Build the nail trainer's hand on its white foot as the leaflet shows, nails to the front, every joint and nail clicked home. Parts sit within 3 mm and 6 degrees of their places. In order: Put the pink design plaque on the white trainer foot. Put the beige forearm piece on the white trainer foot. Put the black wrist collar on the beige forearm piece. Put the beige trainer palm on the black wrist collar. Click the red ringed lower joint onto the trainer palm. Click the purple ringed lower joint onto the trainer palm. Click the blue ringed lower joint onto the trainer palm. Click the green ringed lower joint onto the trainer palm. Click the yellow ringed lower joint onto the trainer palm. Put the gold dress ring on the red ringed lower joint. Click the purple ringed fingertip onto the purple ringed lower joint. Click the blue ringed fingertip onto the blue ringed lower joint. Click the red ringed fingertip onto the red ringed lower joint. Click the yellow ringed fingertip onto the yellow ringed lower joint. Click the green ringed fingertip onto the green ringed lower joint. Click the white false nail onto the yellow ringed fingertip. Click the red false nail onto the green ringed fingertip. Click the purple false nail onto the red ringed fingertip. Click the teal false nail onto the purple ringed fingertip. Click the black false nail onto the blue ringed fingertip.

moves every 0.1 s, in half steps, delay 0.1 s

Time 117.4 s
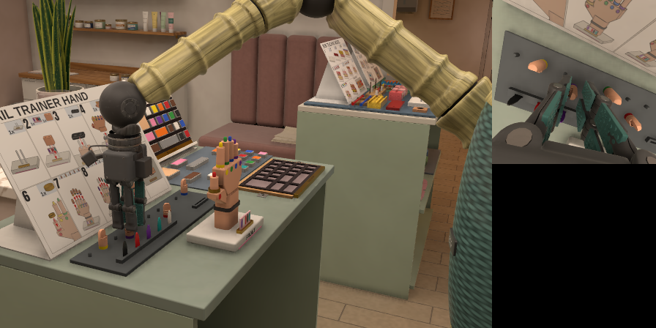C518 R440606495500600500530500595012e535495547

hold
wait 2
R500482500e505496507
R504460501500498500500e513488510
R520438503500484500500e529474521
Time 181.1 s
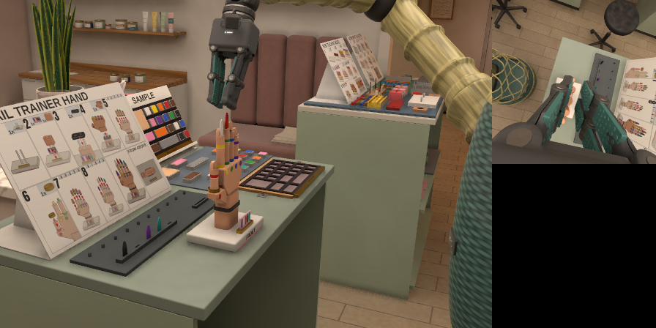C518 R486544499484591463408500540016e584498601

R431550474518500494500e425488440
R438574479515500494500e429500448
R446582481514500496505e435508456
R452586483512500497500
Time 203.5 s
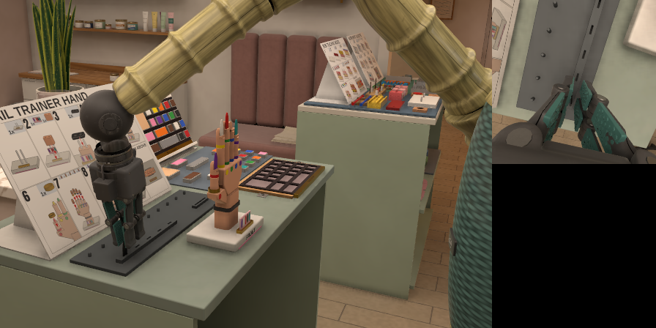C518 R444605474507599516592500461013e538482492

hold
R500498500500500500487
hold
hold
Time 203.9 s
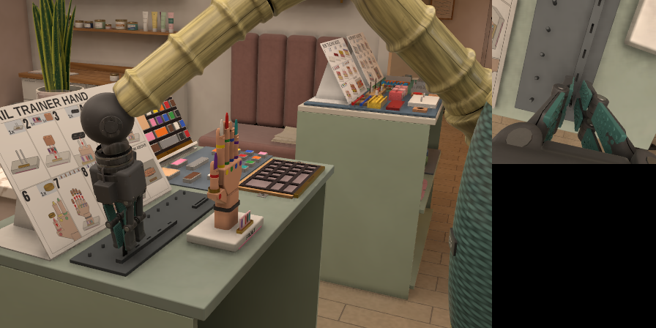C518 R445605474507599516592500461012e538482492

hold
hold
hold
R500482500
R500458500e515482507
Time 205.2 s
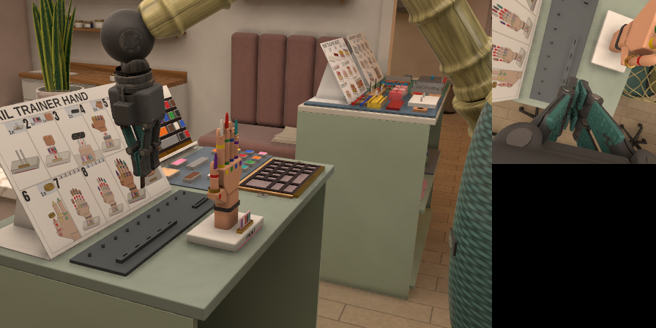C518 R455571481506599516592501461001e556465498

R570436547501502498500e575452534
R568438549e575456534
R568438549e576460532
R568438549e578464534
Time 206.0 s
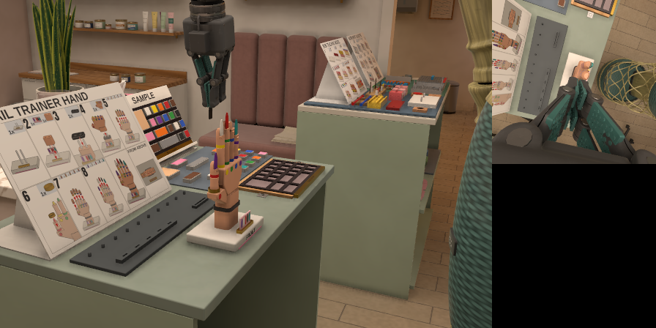C518 R485543502506599516592501460001e591447513

R556494539
R539538528
R516550515
R505538504
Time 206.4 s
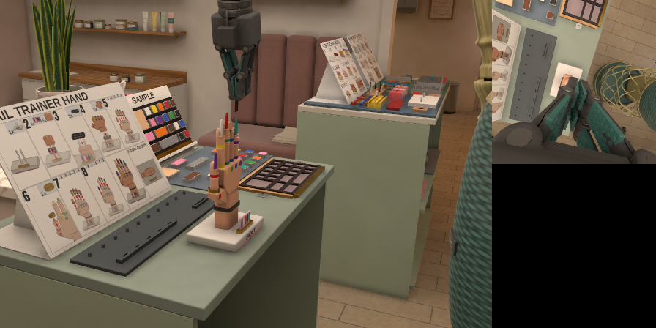C518 R495544510507599516592500460001e602444519

R501520498
hold
R500500500
hold
R498500499
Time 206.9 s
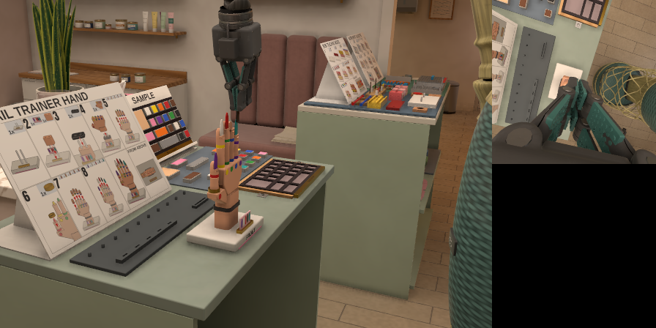C518 R496548510507598516592500460001e601444518

R491504495e488504506
R482510494500498500500
R482516496
R488516498
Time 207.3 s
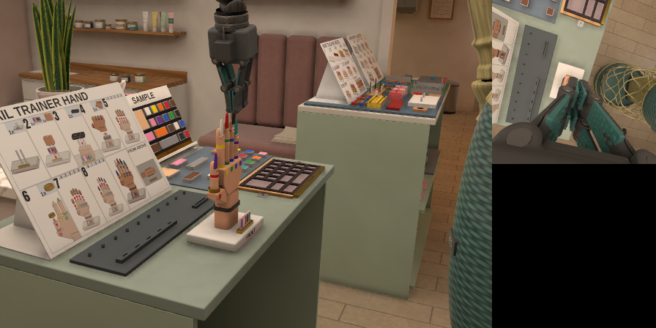C518 R493549510507598516592500460001e599445519

R497514500
R500512500
R500508500
hold
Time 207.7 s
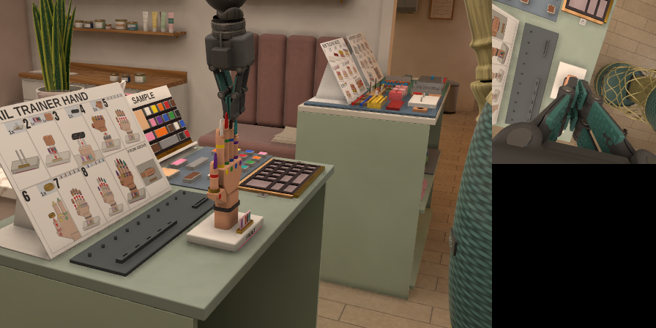C518 R492552510507599516592500461001e596446518

R500504500
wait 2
R501510498
R501514498
R501516498
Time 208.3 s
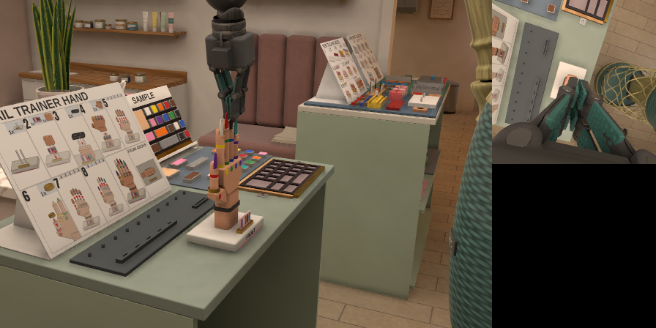C518 R492552509507599516592500461001e596446518

hold
hold
R500508500
R500502500
R500496500
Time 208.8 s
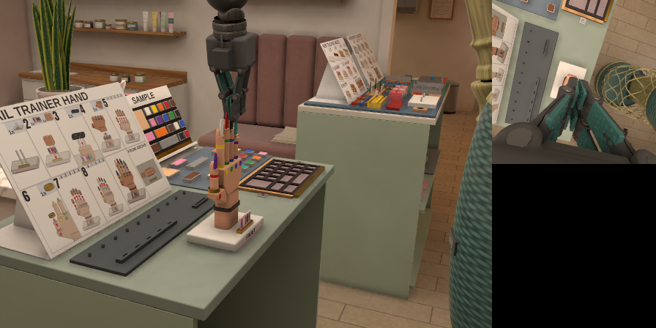C518 R493552509506599516592500461001e597446518

R500490500
hold
hold
hold
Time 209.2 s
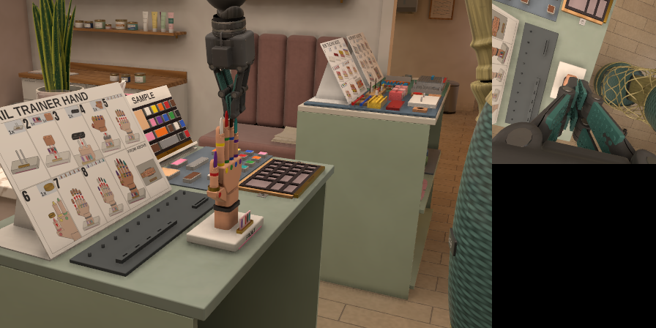C518 R492551509507598516592500460001e597446518

R498502499
R500506500500500500510
R500504500500500500507
hold
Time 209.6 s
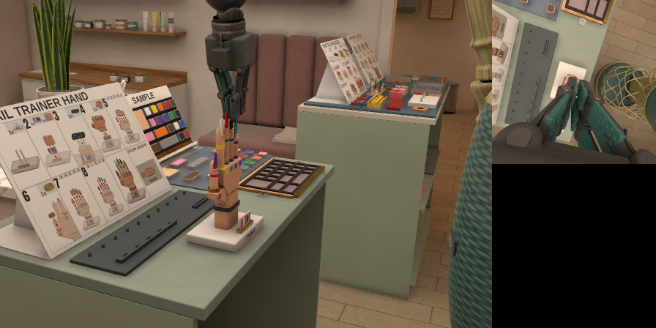C518 R492552509507598516592500460011e597446518

hold
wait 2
R501482498e507498508
R505466497499500502536e518496509
R526460487495500503500e540492517
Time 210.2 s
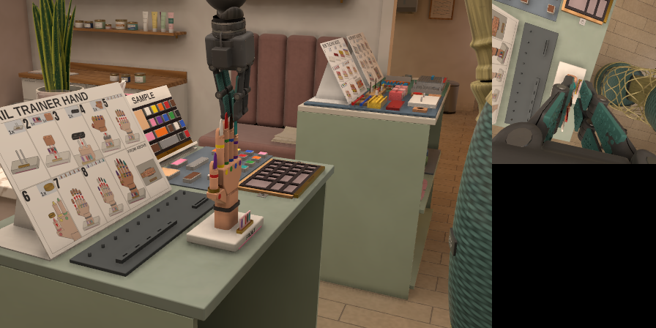C518 R492551509507598516592500461013e597445518

R547466476488500506540e556496562
R559476470485502506540e555508617
R562486473482502506540e546524641
R550492479483502505540e534528619
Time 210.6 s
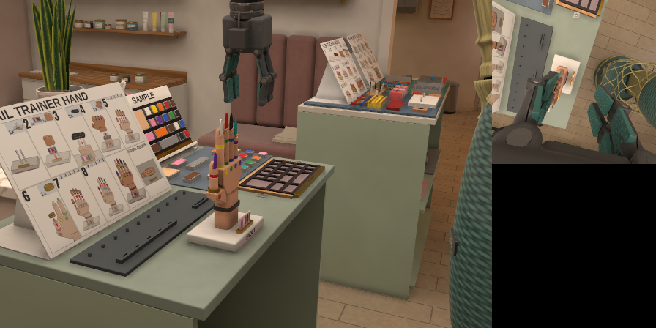C518 R501543504503600509592501460067e608445531

R537494479489500504528e521524583
R521496483494500501500e510514546
Re501506518
R500502500498500499500
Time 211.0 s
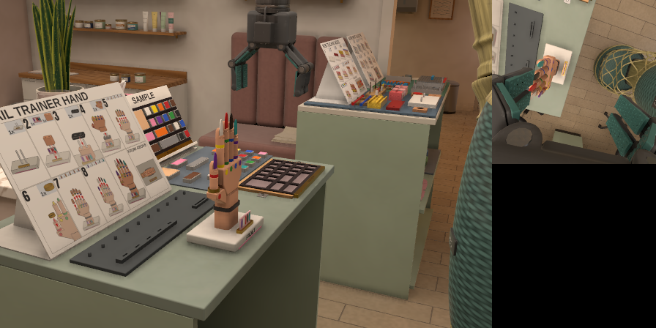C518 R509542500499600501591501460112e614449550

hold
hold
hold
hold
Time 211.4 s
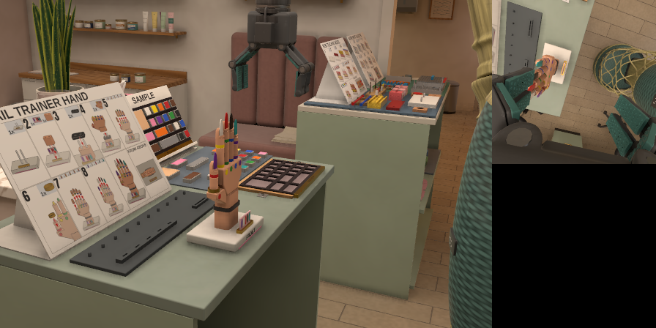C518 R510542501500600500591500459112e613450550

hold
hold
hold
hold
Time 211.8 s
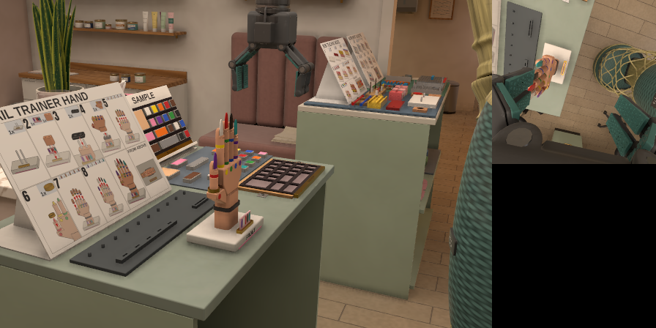C518 R509542501500600500591500459112e613450551

hold
hold
hold
hold
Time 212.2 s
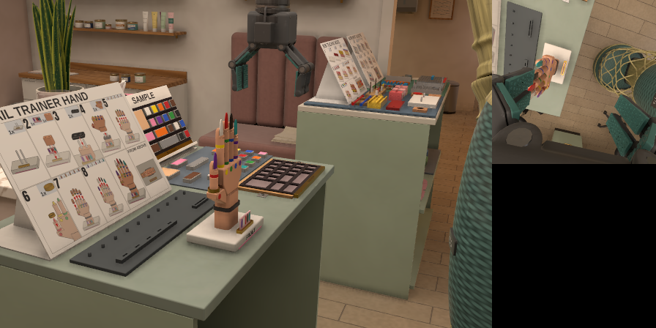C518 R509542501500600500591500459112e613450551

done
